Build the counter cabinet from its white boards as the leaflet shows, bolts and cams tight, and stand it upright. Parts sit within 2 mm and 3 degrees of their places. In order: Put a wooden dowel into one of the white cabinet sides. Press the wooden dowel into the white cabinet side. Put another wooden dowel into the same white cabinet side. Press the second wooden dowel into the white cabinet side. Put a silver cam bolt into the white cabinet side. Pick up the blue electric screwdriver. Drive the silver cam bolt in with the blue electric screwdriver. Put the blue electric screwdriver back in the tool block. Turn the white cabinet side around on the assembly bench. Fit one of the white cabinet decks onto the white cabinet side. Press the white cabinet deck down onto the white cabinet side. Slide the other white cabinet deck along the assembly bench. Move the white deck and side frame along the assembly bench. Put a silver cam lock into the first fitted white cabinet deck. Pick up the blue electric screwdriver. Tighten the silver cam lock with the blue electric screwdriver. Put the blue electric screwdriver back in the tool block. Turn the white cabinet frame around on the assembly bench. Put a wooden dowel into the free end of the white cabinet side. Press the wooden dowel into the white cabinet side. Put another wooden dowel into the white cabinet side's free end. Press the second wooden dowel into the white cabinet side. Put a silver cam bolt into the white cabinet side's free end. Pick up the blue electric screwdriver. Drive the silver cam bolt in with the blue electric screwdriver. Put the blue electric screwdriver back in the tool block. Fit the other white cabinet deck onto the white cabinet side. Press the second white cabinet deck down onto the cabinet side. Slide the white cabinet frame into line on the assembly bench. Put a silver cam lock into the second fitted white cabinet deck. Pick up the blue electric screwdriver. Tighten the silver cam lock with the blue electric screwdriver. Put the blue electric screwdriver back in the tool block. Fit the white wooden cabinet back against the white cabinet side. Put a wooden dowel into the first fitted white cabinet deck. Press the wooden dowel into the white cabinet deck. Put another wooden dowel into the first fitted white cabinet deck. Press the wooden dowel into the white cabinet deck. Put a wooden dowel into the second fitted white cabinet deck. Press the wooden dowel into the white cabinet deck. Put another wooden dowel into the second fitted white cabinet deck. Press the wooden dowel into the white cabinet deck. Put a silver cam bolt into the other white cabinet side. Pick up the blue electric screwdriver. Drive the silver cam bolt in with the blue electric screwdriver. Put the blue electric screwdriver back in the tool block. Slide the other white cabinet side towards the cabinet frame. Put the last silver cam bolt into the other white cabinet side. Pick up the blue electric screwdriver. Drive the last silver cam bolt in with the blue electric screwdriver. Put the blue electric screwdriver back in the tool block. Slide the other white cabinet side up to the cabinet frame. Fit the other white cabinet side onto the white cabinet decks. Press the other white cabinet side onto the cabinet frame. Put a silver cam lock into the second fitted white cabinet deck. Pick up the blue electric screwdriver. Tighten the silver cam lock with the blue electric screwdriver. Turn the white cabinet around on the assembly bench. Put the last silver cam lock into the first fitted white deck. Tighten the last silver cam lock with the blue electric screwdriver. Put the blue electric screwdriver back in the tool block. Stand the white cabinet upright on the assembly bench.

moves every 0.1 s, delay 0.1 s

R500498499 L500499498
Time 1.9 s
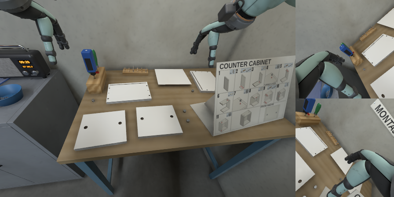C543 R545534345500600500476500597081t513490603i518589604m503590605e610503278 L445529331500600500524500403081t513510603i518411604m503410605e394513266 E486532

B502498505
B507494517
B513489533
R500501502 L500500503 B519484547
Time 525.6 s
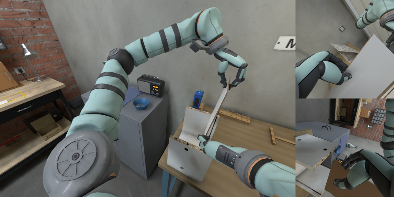C533 R547574307543557570415500553036t513515604i518564605m504563605e604570226 L563542339504600492420508560000t513465603i518454604m504455604e476524354 E553531

Lt502487494i499507497
L500498498
L501497497
R501499498
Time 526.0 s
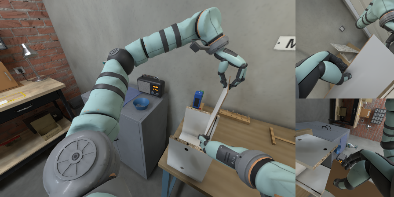C533 R547574307543557569415500553036t513515604i518564605m504563605e604570225 L563542339504600492420508560000t513465603i518454604m504455604e476524353 E553531

L501498497
L500498497
hold
hold
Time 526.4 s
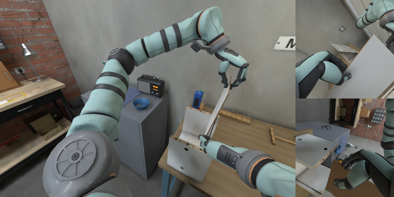C533 R547574307543557569415500553036t513515604i518564605m504563605e604570225 L563542338504600492420508560000t513465603i518454604m504455604e476524353 E553531

L499500499501499497500
L499502499502498495500
L498503498502498494500
L498503498501498494500
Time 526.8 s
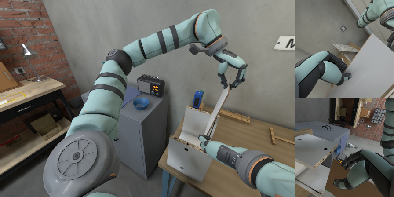C533 R547574307543557569415500553036t513515604i518564605m504563605e604570225 L563543339510599495420511558000t513465603i518454604m504454604e473526354 E553531

L498503498501498494500
L498503499501498494500
L499501498501499496500
L500499498
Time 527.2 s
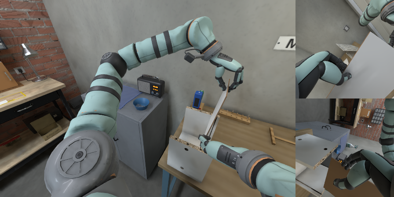C533 R547574307543557569415500553036t513515604i518564605m504563605e604570225 L563545339518598496419517557000t513465603i518454604m504454605e469527355 E553531

hold
hold
hold
hold
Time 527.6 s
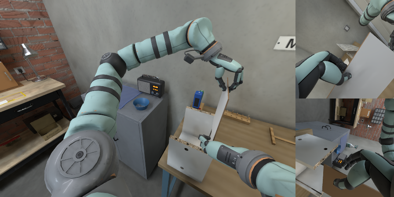C533 R547574307543557569415500553036t513515604i518564605m504564605e604570225 L563545339518598496419517557000t513465603i518454604m504454604e468527355 E553531

hold
hold
L501499497503500499500
L503499495505501497500
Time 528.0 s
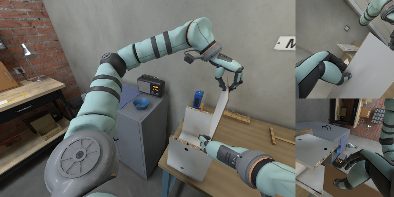C533 R547574307543557569415500553036t513515604i518564605m504564605e604570225 L563545339519598498419517557000t513465603i518454604m504454604e469527355 E553531

L503499495505502497500t501488496i500508497m500506498
L502500495504502497500
L501501497
L500501498501500500500
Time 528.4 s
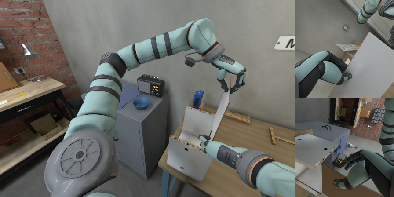C533 R547574307543557569415500553036t513515604i518564605m504564605e604570225 L565546338523597503421517560000t513465604i519454605m504455605e468528355 E553531

Lt502486494m500506497
hold
hold
L498498499
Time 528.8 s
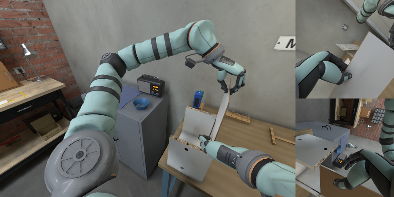C533 R547574307543557569415500553036t513515604i518564605m504564605e604570225 L565547338522597503421516560000t513465604i519454605m504455605e469528355 E553531

L497498500
L497498501
L496498501
L496498501
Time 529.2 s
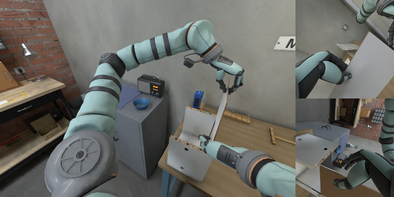C533 R547574307543557569415500553036t513515604i518564605m504564605e604570225 L564547339523597503421516560000t513465603i519454605m504455605e467528355 E553531

L496499502
L496499502
L496498501
L498499500
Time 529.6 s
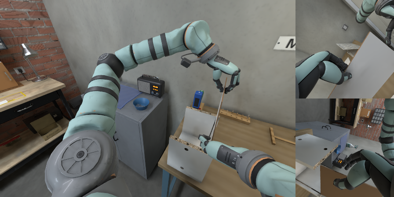C533 R547574307543557569415500553036t513515604i518564605m504564605e604570225 L562547340523597503421516560000t513465603i519454605m504455605e466528355 E553531

L501500500
L503500499
L504499498
L504500498
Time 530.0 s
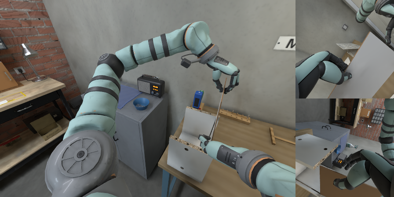C533 R547574307543557569415500553036t513515604i518564605m504564605e604570225 L563547341522597503421516560000t513465603i519454605m504455605e467528355 E553531

L504500498
L503500498
L502499498
hold
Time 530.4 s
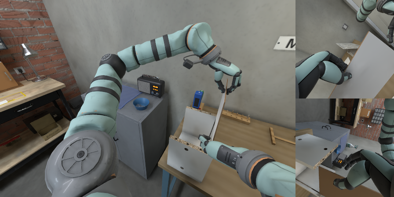C533 R547574307543557569415500553036t513515604i518564605m504564605e604570225 L565548341522597503421516560000t514465603i519454605m504455605e468529355 E553531

hold
R501499504498500500500
R502501509496501500500 Lt501487495m500507497
R503503513494501499500
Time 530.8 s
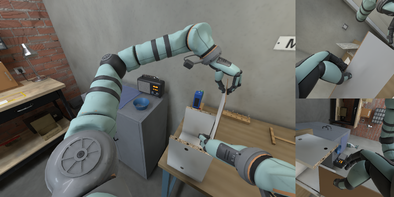C533 R548574310544560567416501554036t513515604i518564605m504564605e604569227 L565548341522597503421516560000t514465604i519454605m503455605e468529355 E553531

R505505516494500499500
R506507515496500500500
R507509511e496510501
R507508507
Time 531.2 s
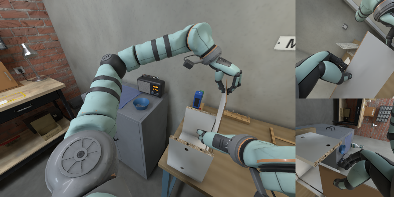C533 R551579316544564563416506554036t513515604i518564605m504564605e602569229 L565548341522597503421516560000t513466604i519454605m503456605e468529355 E553531

R504505504
R502502501
hold
hold
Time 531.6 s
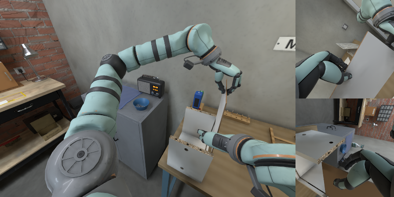C533 R552581318544563563416505554036t513515604i518564605m504564605e602571229 L565549341522597503421516560000t513466604i519454605m503456605e468529355 E553531

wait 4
R499498498
hold
hold
hold
Rt500505500i500496500m500495500
hold
Ri500496500
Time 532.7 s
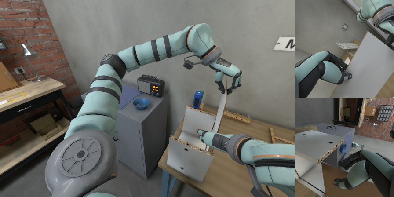C533 R552580318544563563416505554030t513518604i518561605m504560605e602571229 L565549341522597503421516560000t513466604i519454605m503456605e468529355 E553531

Rt500504500i500496500m500495500
Rt500504500i500496500m500495500
Ri500496500
Rt500504500i500496500m500495500
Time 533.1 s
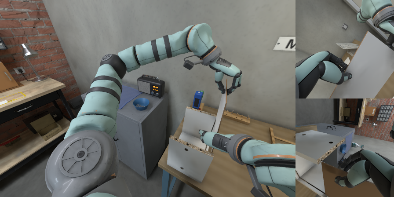C533 R552580318544563563416505554021t513522604i518557605m504555605e602571229 L565549341522597503421516560000t513466604i519454605m503456605e468529355 E553531

Rt500504500i500496500m500495500
Rt500504500i500496500m500495500
Rt500504500i500496500m500495500
Rt500504500i500496500m500495500
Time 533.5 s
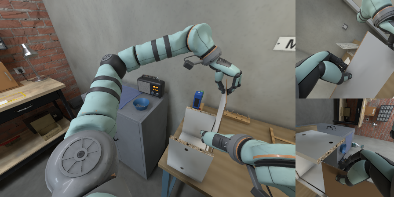C533 R552580318544563563416505554012t513526604i518552605m504549605e602571230 L565549341522597503421516560000t513466604i519454605m503456605e468529355 E553531

Rt499504500i500496500m500495500
Rt499504500i500496500m500495500
Rt500504500i500496500m500495500
Rt500505500i500496500
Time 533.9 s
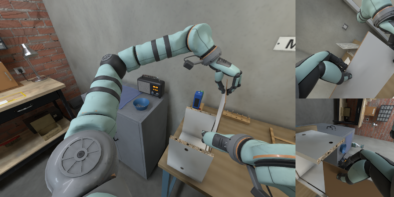C533 R552580318544563563416505554003t513530605i518547605m504544606e602571230 L565549341522597503421516560000t513466604i519455605m503456605e468529355 E553531

Rt500500499i500495500m500500499
Ri500495500m500500499
Rt501507497i500497498m500496498
Rt501515496i499494497m500494498
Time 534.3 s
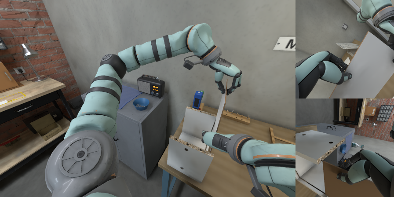C533 R552580318544563563416505554001t513530604i518543606m504544605e602571230 L565549341522597503421516560000t513466604i519455605m503456605e468529355 E553531

Rt502520493i499492495m500493497
hold
Rt502517494m501492496 Lt500486494m501507496
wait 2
R500500498504501501500 L503498493504500501500
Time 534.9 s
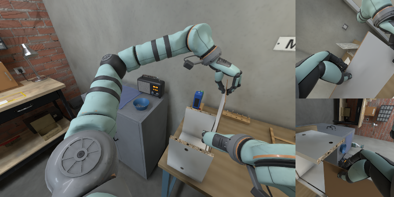C533 R552580318544563563416505554000t513533604i517544605m504544606e602571230 L565549341522597503421516560000t513466604i519455605m503456605e468529355 E553531

R501502498507502503500 L505497489506501502500
R501501497505501502500 L503497491505501502500
R501501497502500500500 L500498494503500500500
R500501499501500499500
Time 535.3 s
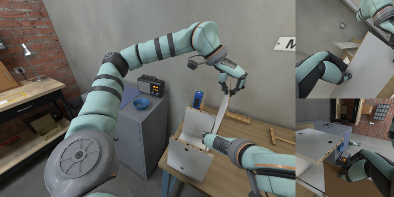C533 R552581318544560567416500555000t513533604i517544605m504544606e601575227 L566548338520597510422510561000t513466604i519455605m503456605e470527355 E553531

R499501499 L498499498501500499500
R500500499501500500500
R501500498501499500500 L500499498500499500500
R502500497t502516493m500491495 L501499497
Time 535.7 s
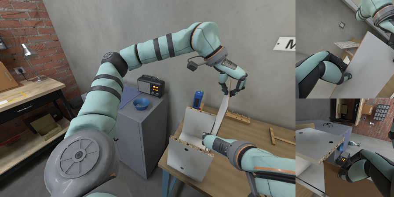C533 R552582317544559568416500555000t512533604i517544604m504544606e602576227 L566549338521597511422511561000t513466604i519455604m503456605e470527355 E553531

R503500497500499500500 L501498497500499500500
L501498497500499500500
R502499498500499500500 L500499497500499500500
R501499498
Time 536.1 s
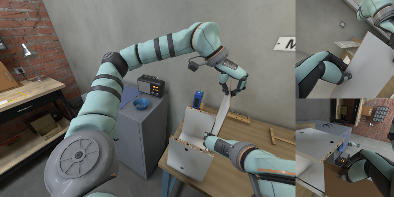C533 R553582317543559569415500553000t512533604i517544604m502543605e602576226 L566549338521597511421511560000t513466604i519455605m503455605e470527355 E553531

R500499499
R500499499500501500500 L499499499
R499499499 L499499499501501500500
R499500499 L499499498
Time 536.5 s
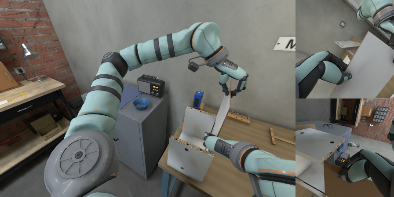C533 R553582317543559568415500553000t512533604i517544604m502543605e602576226 L566549338521597511421511560000t513466604i519455605m503455605e470527355 E553531

R499501499501501500500 L499500497
R500501499t502516494m503490495 L499500497501500499500
hold
L499498499500500500500
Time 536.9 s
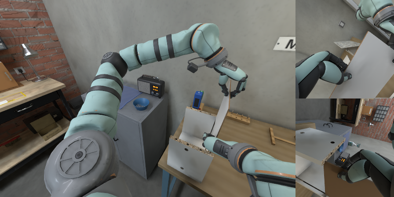C533 R553583317544558568416500554000t513533604i517543604m505543605e602577226 L566550337522597512421510561000t513466604i519455605m503455605e469527355 E553531

hold
Rt501517493i499493497m497491495
L500498498
R499501498 L500499497501500500500
R499504497502500499500 L499501495502500499500
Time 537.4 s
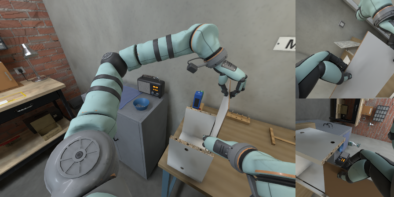C533 R553583317544558568416500554000t513533604i517543604m506543605e602578226 L566550337522597512421510560000t513466604i519455605m503455605e470527355 E553531

R499506497 L498503495
R499507498 L498505496
R499506499 L499505497
Rm499490494 Lt501487494m501508495
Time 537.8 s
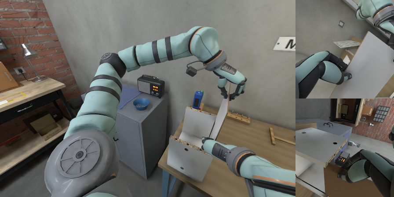C533 R552586317544557569416500554000t512533604i517543604m505543605e601581225 L565552336522597513421510561000t513466604i519455605m503455605e468528355 E553531

hold
hold
hold
Rt502513495i500496498m497492495
Rt500504499i500499500m499497499
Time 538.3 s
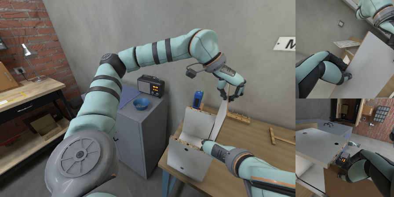C533 R552587317544557569416500554000t513532604i517543604m507543605e601581224 L565553336522597513421510561000t513466603i519455604m505456604e468528355 E553531

Rt500499500i500501500m501500500
Rt500499500i500501500m502501500
Rt500498500i500502500m501502500
Rt500498500i500503500m501502500
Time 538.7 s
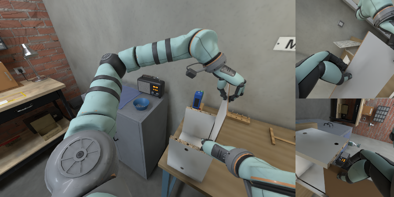C533 R552587317544557569416500554002t512530605i517544604m507545605e601581225 L565553336522597513421510561000t513466603i519455604m505456604e468528355 E553531

Rt500495500i500507501m501507500
Rt500490500i500513501m500511500
Rt500489500i500514501m499512500
Rm497510500
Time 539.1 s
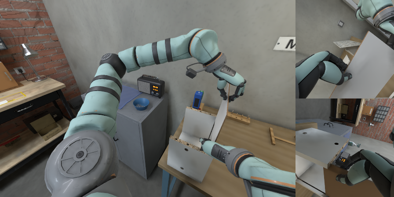C533 R552587317544557569416499554020t512522605i517554605m507555606e601581224 L565553336522597513421510561000t513466603i519455604m505456604e468528355 E553531

Ri500506500
hold
Rm498501500
hold
R500498498
R499497497 L500501498
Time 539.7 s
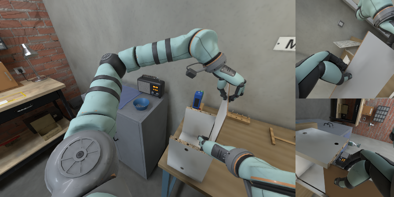C533 R552587317544557569416499554030t512518605i517560605m503560606e601581224 L565553336522597513421510561000t513466603i519455604m505456604e468528355 E553531

R498496495 L500504498
R497494494 L500507498
R497493493 L499510499
R497493493 L499514499t502486495i499506498m499508495
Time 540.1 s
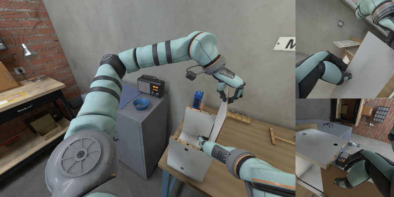C533 R551585315544557569416499554030t512517605i517560605m503560606e601580224 L565556336522597513421510561000t513466603i519455604m505456604e468529355 E553531

R496493493 L500518498
R496493493 L500522498501500500500
R496493493 L500525498m501507496
R497493493 L499527498
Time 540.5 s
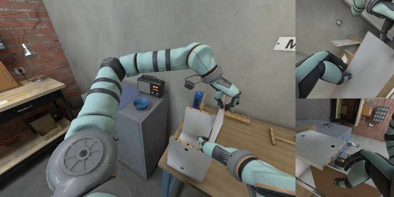C533 R550583313544557569416499554030t512517605i517560605m503560606e602579225 L565565336522597514421510561000t514466604i518455605m502456604e467533356 E553531

R497493493 L499528499
R496493493 L500527498
R496493493 L500527498
R496493493 L499527498
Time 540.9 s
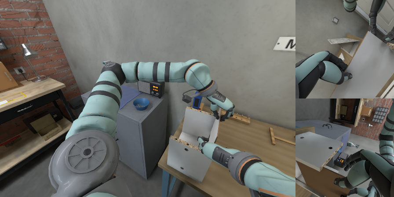C533 R548580311544557569416500554030t512517605i517560605m503560606e602577225 L565578336522596514421510561000t514466604i518455605m504456604e467538357 E553531

R496493493 L499526498
R497493493 L500525498
R497493493 L500524498
R496493492 L500516498
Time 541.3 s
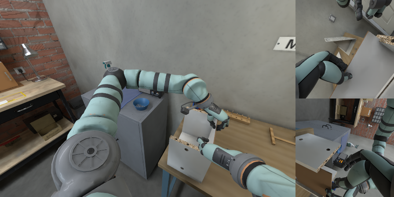C533 R547578308544557569416499554030t512517605i517560605m503560606e603575225 L565590336522597514421510561000t514466604i518455605m504456604e467543358 E553531

R496493492 L500508498
R496493493 L499505498
R496493493 L500504499
R497494494 L500502499
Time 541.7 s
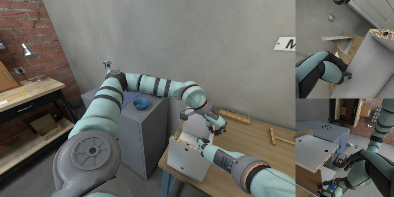C533 R545575306544557569416499554030t512517605i517560605m503560606e603573226 L565595336522597514421510561000t514466604i518455605m504456604e468545358 E553531

R498496495 L500501498
R498497497 L500500498
hold
Lt500486494i499507497
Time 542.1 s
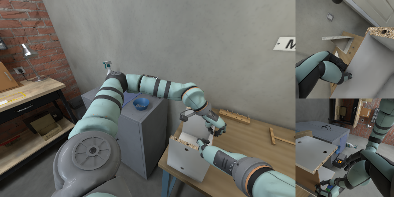C533 R545574305544557569416500554030t512517605i517560605m503560606e603573227 L565596336523596514421510561000t514466604i518455605m504456604e468545358 E553531

hold
Lt500489496i499505498m500505497
Lt500496499i500502499m500502499
Lt501500500i500499500m500499500
Lt501501500i500498500m500499500
Lt500502500i500498500m500498500
Lt500502500i500497500m500497500
R500498498 Lt500506500i500494500m500494500
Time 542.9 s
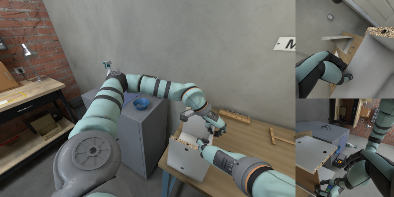C533 R545574305544557569416499554030t512517605i517560605m503560606e603573226 L565596336522596514421510561003t514469604i518452605m503453604e468545358 E553531

Lt500508500i500493501m500492501
Lt499507500m500493501
Li500496500
hold
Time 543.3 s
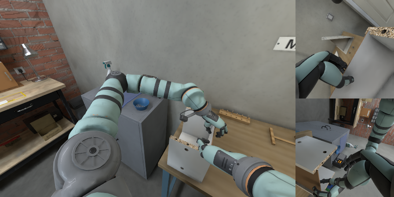C533 R545574305544557569416499554030t512517605i517560605m503560606e603573226 L565596336522596514421510561018t513476604i518446605m503446605e468545358 E553531

Lm500499500
hold
Li499500500
hold
L499493498
L499486498e500491500
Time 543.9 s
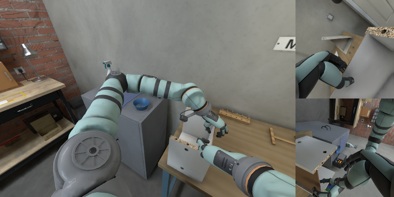C533 R545574305544557569416499554030t512517605i517560605m503560606e603573226 L565595336522596514421510561020t513477604i517445605m503445605e467545358 E553531

L500479498
L500473498
L500460499
L500449499
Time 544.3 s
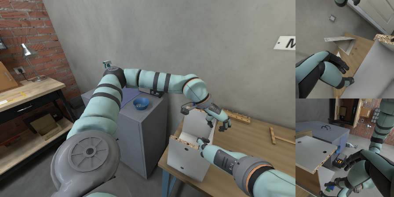C533 R545574304544557569416499554030t512517605i517560605m503560606e603572226 L565583336522596514421510561020t513477604i517445605m503445605e467538357 E553531

L500444498
L499445498
L499455498
L500469498
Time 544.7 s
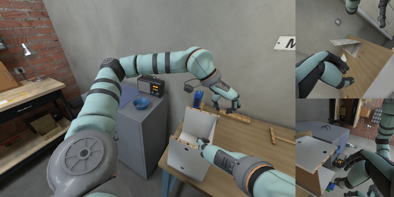C533 R545574304544557569416499554030t512517605i517560605m503560606e603572227 L565561336522596514421510561020t513477604i517445605m503445605e467531356 E553531

L500484498
L500494499
hold
hold
